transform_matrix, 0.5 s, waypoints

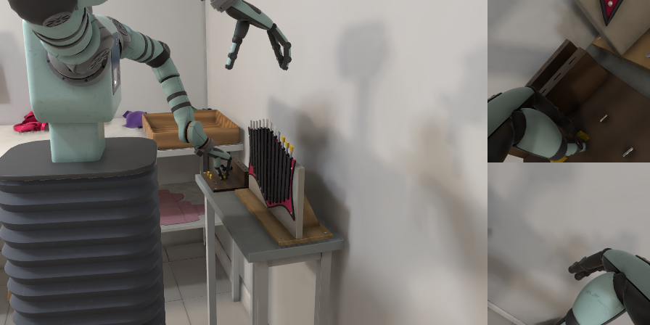R 359 -334 483, 0 0 -100, 100 0 0, 81, tips 13 -10 103, 18 89 104, 3 90 105. L 376 416 15, 9 2 -100, -98 -20 -9, 0, tips 13 -30 105, 14 -45 106, 6 -36 62. Base. Camera 201 -1249 581, 14 95 -29, 99 -15 0
right matrix: 0.001 1.000 -0.002 0.359 1.000 -0.001 0.002 -0.334 0.002 -0.002 -1.000 0.483; gripper: 0.081; thumb: 0.013 -0.010 0.103; index: 0.018 0.089 0.104; middle: 0.003 0.090 0.105
left matrix: 0.197 -0.977 0.088 0.376 -0.980 -0.196 0.019 0.416 -0.001 -0.090 -0.996 0.015; gripper: 0.000; thumb: 0.013 -0.030 0.105; index: 0.014 -0.045 0.106; middle: 0.006 -0.036 0.062
base: 0.000 0.000 0.000

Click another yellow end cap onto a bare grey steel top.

right matrix: 0.002 1.000 -0.002 0.359 1.000 -0.002 0.001 -0.335 0.001 -0.002 -1.000 0.483
left matrix: 0.197 -0.977 0.086 0.376 -0.980 -0.195 0.027 0.416 -0.010 -0.089 -0.996 0.065; thumb: 0.014 -0.038 0.102; index: 0.015 -0.038 0.103; middle: 0.006 -0.037 0.057
base: 0.000 -0.001 0.000
